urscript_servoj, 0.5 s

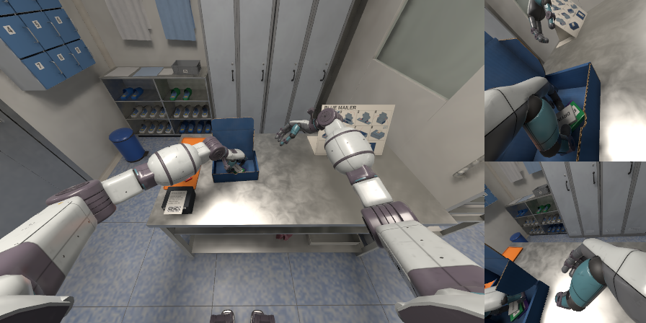R joints 49 29 -21 73 71 -73 24, 801 -210 963, -25 70 -67, 96 8 -27, 46, tips 21 24 153, 30 91 155, 6 91 154. L joints 60 34 -71 89 52 -47 3, 713 33 828, 6 4 -100, -65 76 -1, 20, tips 24 -30 133, 26 -86 135, 9 -55 79. Torso joints 555. Base. Head 0 48. Camera 125 0 1534, 67 0 -74, 0 -100 0
servoj([0.8503, 0.5097, -0.3613, 1.2671, 1.2371, -1.2676, 0.4136]) # right
rq_move(155) # right
set_thumb([0.021, 0.024, 0.153]) # right
set_index([0.030, 0.091, 0.155]) # right
set_middle([0.006, 0.091, 0.154]) # right
servoj([1.0513, 0.5878, -1.2373, 1.5535, 0.9088, -0.8260, 0.0490]) # left
rq_move(213) # left
set_thumb([0.024, -0.030, 0.133]) # left
set_index([0.026, -0.086, 0.135]) # left
set_middle([0.009, -0.055, 0.079]) # left
set_torso([0.555])
set_base([0.000, 0.000, 0.0000])
set_head([-0.0007, 0.8346])

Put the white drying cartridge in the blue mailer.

servoj([0.8508, 0.5111, -0.3605, 1.2719, 1.2369, -1.2684, 0.4161]) # right
set_thumb([0.021, 0.025, 0.153]) # right
set_index([0.030, 0.090, 0.155]) # right
set_middle([0.006, 0.091, 0.155]) # right
servoj([1.0872, 0.6083, -1.2398, 1.6027, 0.9231, -0.8623, 0.0768]) # left
rq_move(193) # left
set_thumb([0.024, -0.023, 0.134]) # left
set_index([0.024, -0.093, 0.135]) # left
set_middle([0.009, -0.055, 0.082]) # left
set_base([0.000, 0.000, 0.0001])
set_head([0.0008, 0.8351])
